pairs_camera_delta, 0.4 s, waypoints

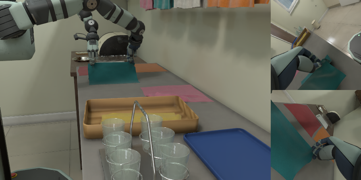R -22 -143 1318, 0 96 29, -21 -28 94, 0, tips 14 47 99, 21 53 104, 4 31 99, -8 36 47. L -217 -134 1277, 1 96 28, -20 -28 94, 0, tips 13 -34 103, 15 -45 104, 5 -37 104, -8 -36 47. Base. Camera 342, 0 -96 -29

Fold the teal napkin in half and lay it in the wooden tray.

R: position x=+0 y=-42 z=-12 rotation rx=+0.1 ry=+0.1 rz=-0.3 grip=+1 thumb thumb_x=+2 thumb_y=+15 thumb_z=-9 index index_x=-3 index_y=-11 index_z=-4 middle middle_x=-1 middle_y=-3 middle_z=-2 ring ring_x=+0 ring_y=-1 ring_z=+1 | L: position x=-1 y=-41 z=-12 rotation rx=+0.1 ry=-0.2 rz=+0.7 thumb thumb_x=+4 thumb_y=-27 thumb_z=-15 index index_x=+1 index_y=+13 index_z=-6 middle middle_x=-2 middle_y=+11 middle_z=-8 ring ring_x=+0 ring_y=+0 ring_z=+0 | base forward=+0 left=+0 turn_left=+0.0
